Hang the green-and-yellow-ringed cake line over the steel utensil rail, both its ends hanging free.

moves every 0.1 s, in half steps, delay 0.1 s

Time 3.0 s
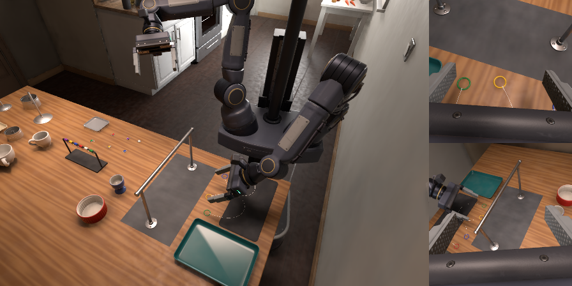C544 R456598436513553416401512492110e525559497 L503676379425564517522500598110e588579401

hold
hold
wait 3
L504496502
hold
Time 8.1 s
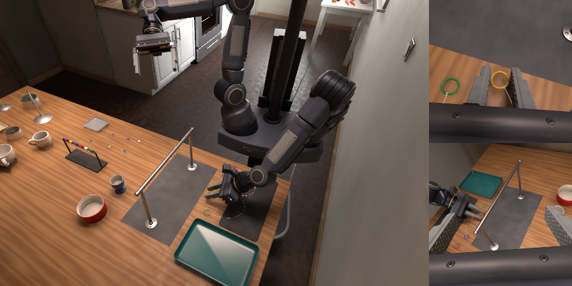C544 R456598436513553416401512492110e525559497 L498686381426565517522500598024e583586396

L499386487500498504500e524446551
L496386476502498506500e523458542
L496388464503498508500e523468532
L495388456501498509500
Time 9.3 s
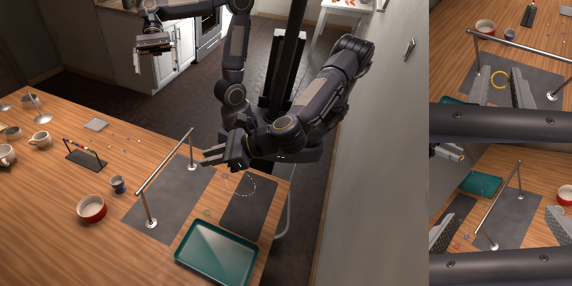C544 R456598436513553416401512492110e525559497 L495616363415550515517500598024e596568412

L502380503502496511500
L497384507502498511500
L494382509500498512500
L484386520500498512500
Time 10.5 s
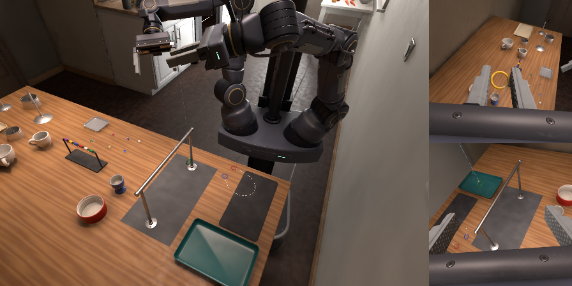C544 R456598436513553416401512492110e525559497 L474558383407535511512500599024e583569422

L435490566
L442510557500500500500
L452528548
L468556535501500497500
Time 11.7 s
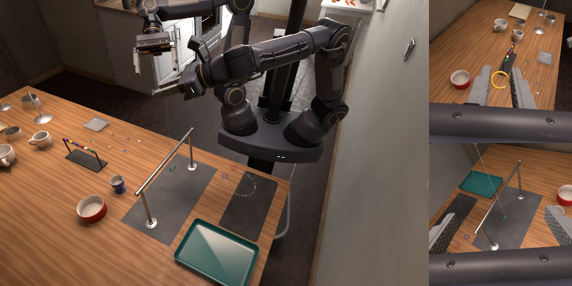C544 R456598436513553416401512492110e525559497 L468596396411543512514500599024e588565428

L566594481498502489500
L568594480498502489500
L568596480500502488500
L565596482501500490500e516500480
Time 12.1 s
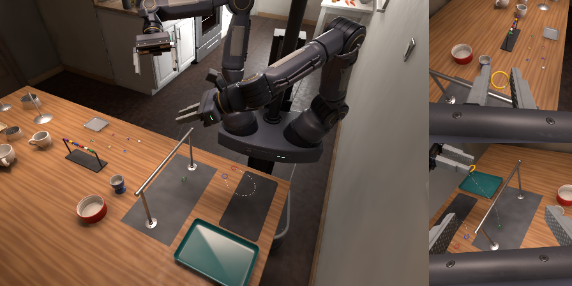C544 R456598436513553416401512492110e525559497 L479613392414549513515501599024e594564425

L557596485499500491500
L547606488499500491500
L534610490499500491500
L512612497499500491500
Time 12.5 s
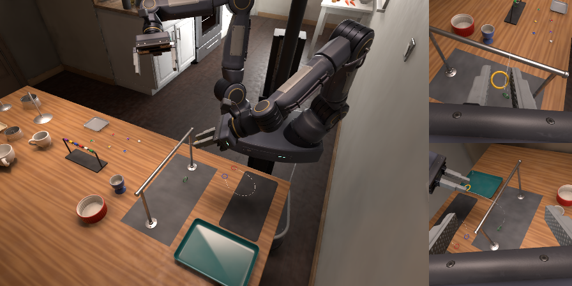C544 R456598436513553416401512492110e525559497 L491637388418555513515500599024e595566418

L495616503497500492500
L476610511498500494500
L465602513498500494500
L459586514e440548474
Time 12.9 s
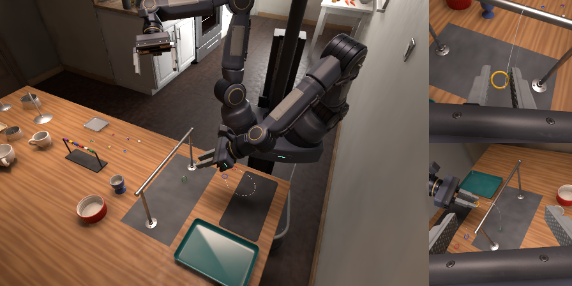C544 R456598436513553416401512492110e525559497 L489660389421560512515500599024e586575409

L462566515500500496500e447542484
L470538512e463528495
L479518509
L492504505
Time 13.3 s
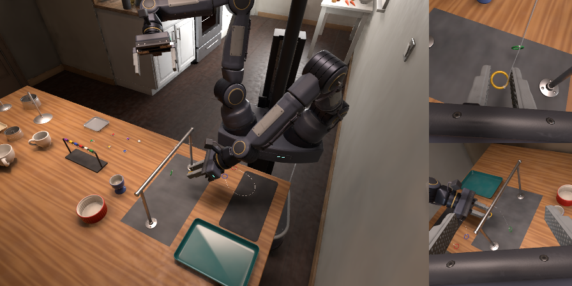C544 R456598436513553416401512492110e525559497 L481672391422562512515500599024e577581407

hold
hold
hold
hold
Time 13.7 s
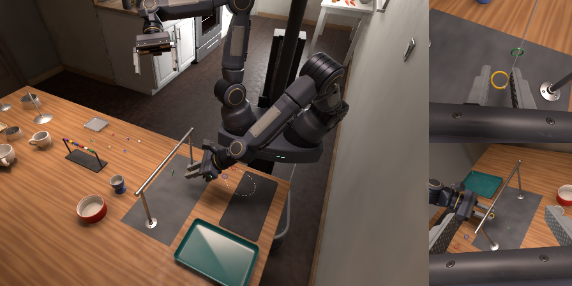C544 R456598436513553416401512492110e525559497 L480673392422562512515500599024e577581407

hold
hold
hold
hold
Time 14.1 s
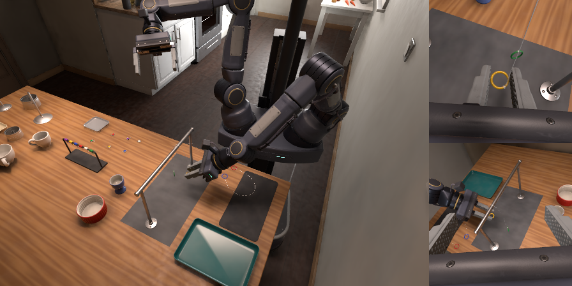C544 R456598436513553416401512492110e525559497 L480673392422562512515500599024e577581407

hold
hold
hold
hold
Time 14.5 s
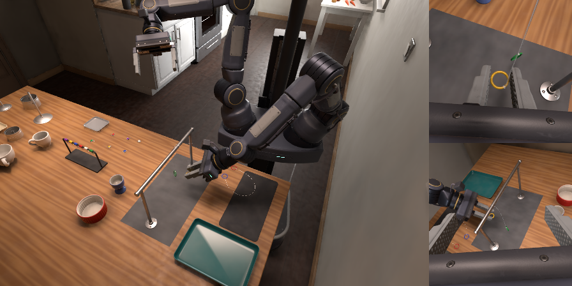C544 R456598436513553416401512492110e525559497 L480673392422562512515500599024e577581407

hold
hold
hold
hold
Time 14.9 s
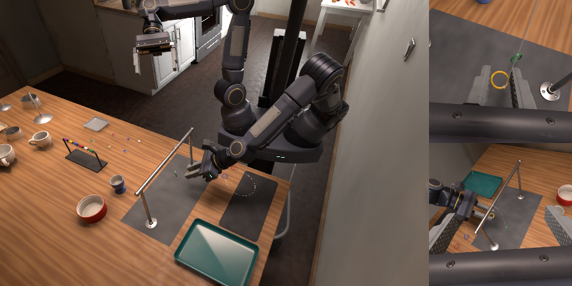C544 R456598436513553416401512492110e525559497 L480673392422562512515500599024e577581407

hold
hold
hold
hold
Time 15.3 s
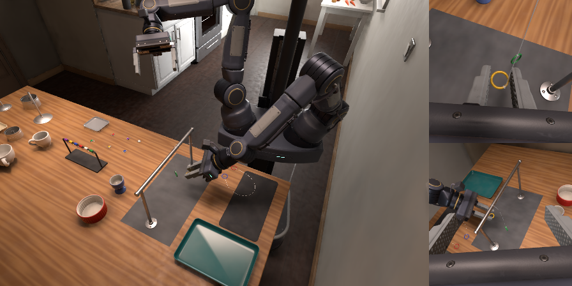C544 R456598436513553416401512492110e525559497 L480673392422562512515500599024e577581407

hold
hold
hold
hold
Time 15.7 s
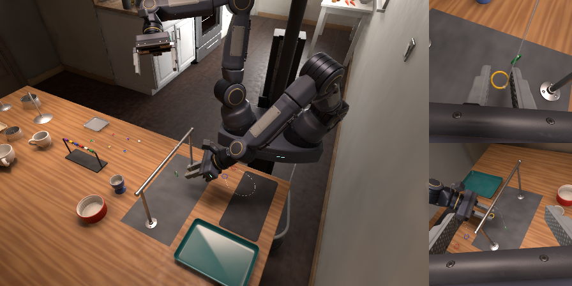C544 R456598436513553416401512492110e525559497 L480673392422562512515500599024e577581407

hold
hold
hold
hold
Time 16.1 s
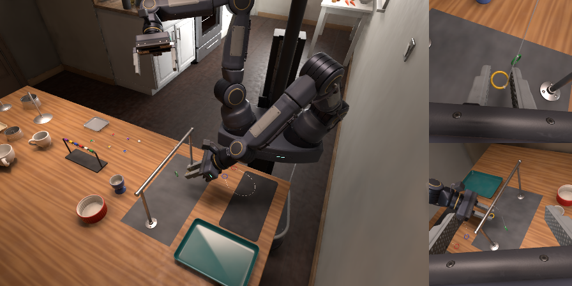C544 R456598436513553416401512492110e525559497 L480673392422562512515500599024e577581407

hold
hold
hold
hold
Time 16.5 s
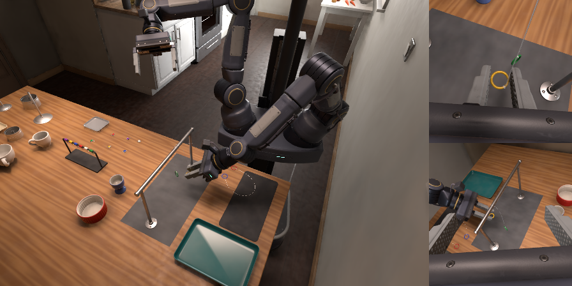C544 R456598436513553416401512492110e525559497 L480673392422562512515500599024e577581407

hold
hold
hold
hold
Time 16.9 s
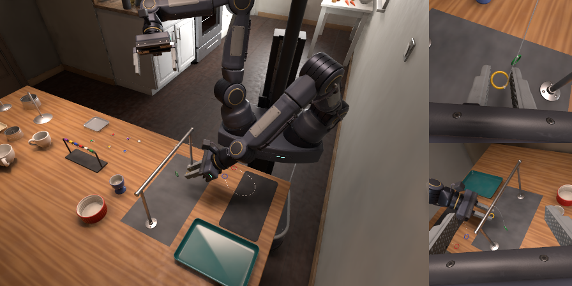C544 R456598436513553416401512492110e525559497 L480673392422562512515500599024e577581407

hold
hold
hold
hold
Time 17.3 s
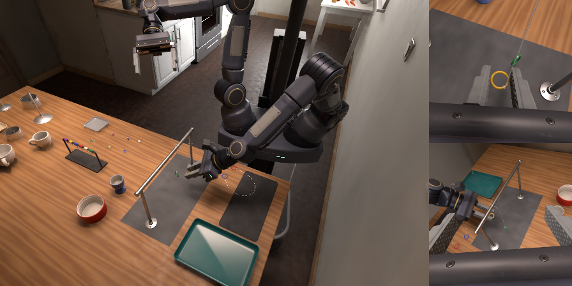C544 R456598436513553416401512492110e525559497 L480673392422562512515500599024e577581407

hold
hold
hold
L501498502500500500526
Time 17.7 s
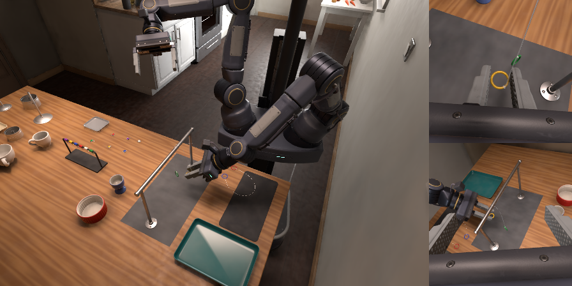C544 R456598436513553416401512492110e525559497 L480673392422562512515500599024e577581407

hold
hold
hold
hold
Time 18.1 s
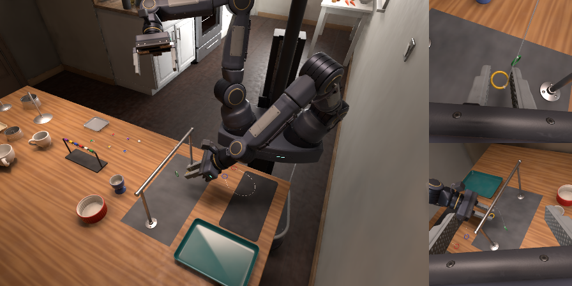C544 R456598436513553416401512492110e525559497 L480673392422562512515500599033e577581407

hold
L506496501
L515494497
L527490494
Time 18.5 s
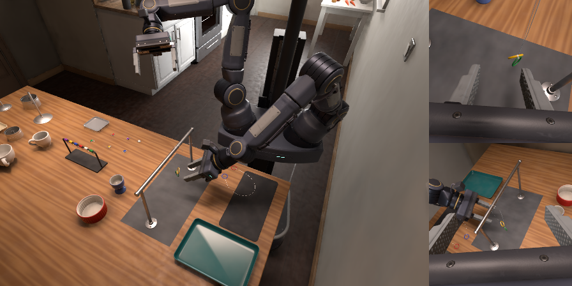C544 R456598436513553416401512492110e525559497 L481673392422562512515500599050e578581407

L546486490
L561480487
L576474482
L581472481
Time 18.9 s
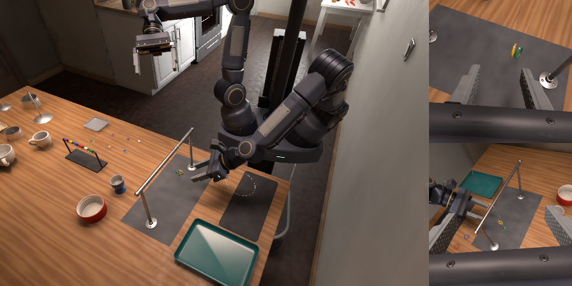C544 R456598436513553416401512492110e525559497 L488670390422562512515500599050e584578406

L575474483
L564480485
L547486491
L530490495
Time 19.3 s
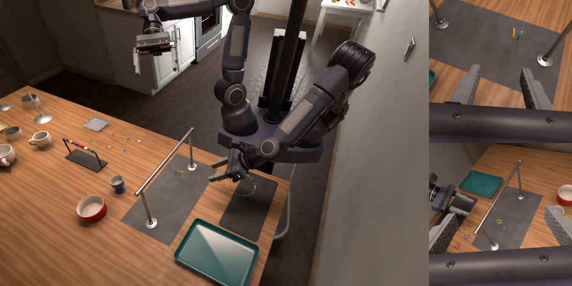C544 R456598436513553416401512492110e525559497 L504665385422562512515500599050e597572407

L515494497
hold
hold
hold
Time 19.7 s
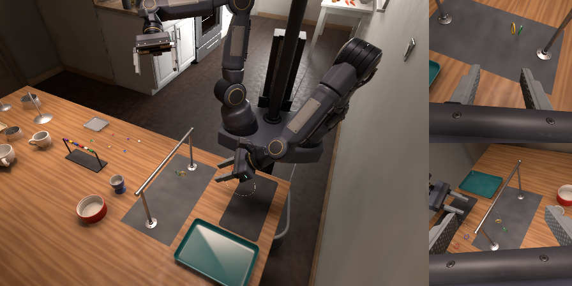C544 R456598436513553416401512492110e525559497 L507664385422562512515500599050e598571407

hold
L502498503
hold
hold
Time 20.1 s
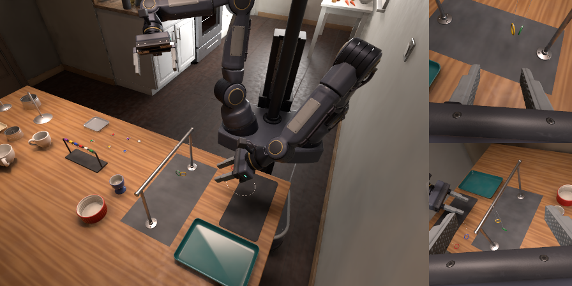C544 R456598436513553416401512492110e525559497 L507664385422562512515500599050e598571407

hold
hold
hold
hold
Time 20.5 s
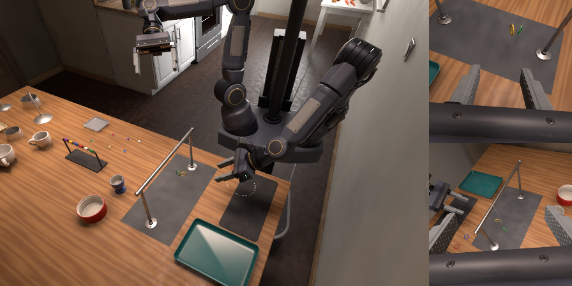C544 R456598436513553416401512492110e525559497 L507664385422562512515500599050e598571407

hold
hold
hold
hold
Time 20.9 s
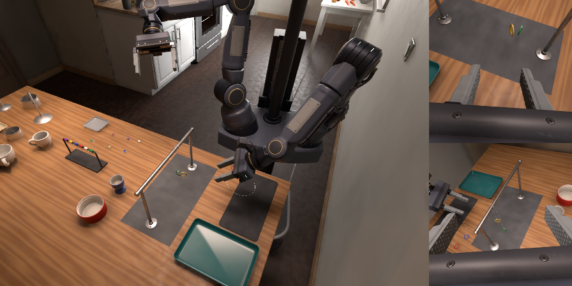C544 R456598436513553416401512492110e525559497 L507664385422562512515500599050e598571407

hold
hold
hold
hold
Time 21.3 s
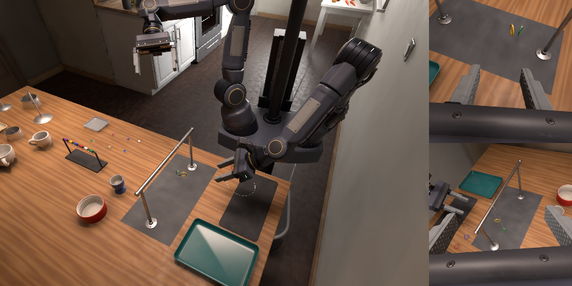C544 R456598436513553416401512492110e525559497 L507664385422562512515500599050e598571407

hold
hold
hold
hold
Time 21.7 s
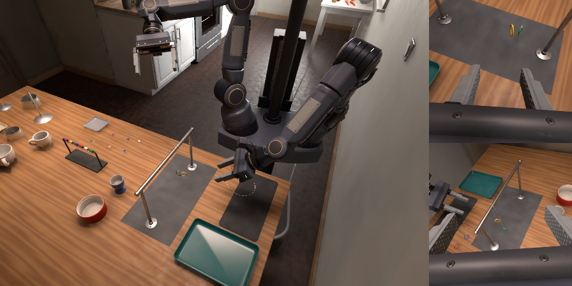C544 R456598436513553416401512492110e525559497 L507664385422562512515500599050e598571407

hold
hold
hold
hold
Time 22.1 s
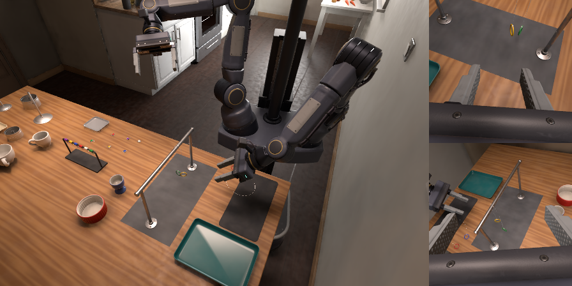C544 R456598436513553416401512492110e525559497 L507664385422562512515500599050e598571407

done
